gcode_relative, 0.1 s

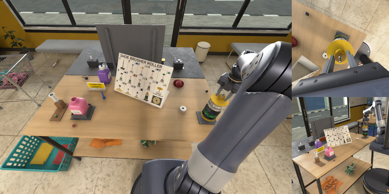R 465 -244 233, 0 1 -100, -77 -64 0, 39. Base. Head 2 50. Camera 18 156 733, 65 3 -76, 4 -100 0

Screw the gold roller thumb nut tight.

G91 G1 X0.7 Y-0.3 Z0.1 A0.1 B0.2 C0.5 S39.1
